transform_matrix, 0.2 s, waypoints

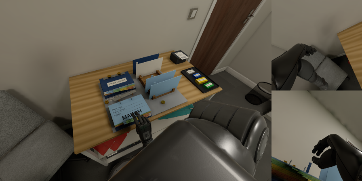R 277 -216 104, 97 -24 -9, 8 -4 100, 7, tips 14 35 124, 23 57 125, 5 57 125, -10 42 59, -22 40 54. L 523 174 442, 0 0 -100, -100 0 0, 96, tips 15 12 123, 21 -106 124, 4 -106 125, -13 -107 122, -28 -104 102. Base. Head -38 50. Camera 51 -47 663, 50 -40 -77, -62 -79 0
right matrix: 0.247 0.080 0.966 0.277 0.969 -0.039 -0.245 -0.216 0.018 0.996 -0.087 0.104; gripper: 0.007; thumb: 0.014 0.035 0.124; index: 0.023 0.057 0.125; middle: 0.005 0.057 0.125; ring: -0.010 0.042 0.059; little: -0.022 0.040 0.054
left matrix: 0.001 -1.000 0.001 0.523 -1.000 -0.001 -0.001 0.174 0.001 -0.001 -1.000 0.442; gripper: 0.096; thumb: 0.015 0.012 0.123; index: 0.021 -0.106 0.124; middle: 0.004 -0.106 0.125; ring: -0.013 -0.107 0.122; little: -0.028 -0.104 0.102
base: 0.000 0.000 0.000
head: -0.664 0.873

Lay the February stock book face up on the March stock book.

right matrix: 0.239 0.097 0.966 0.312 0.971 -0.039 -0.236 -0.228 0.015 0.995 -0.104 0.137; gripper: 0.008; thumb: 0.015 0.035 0.124; middle: 0.006 0.058 0.125; ring: -0.010 0.041 0.063; little: -0.022 0.040 0.055
left matrix: 0.001 -1.000 -0.001 0.523 -1.000 -0.001 0.000 0.174 0.000 0.001 -1.000 0.442
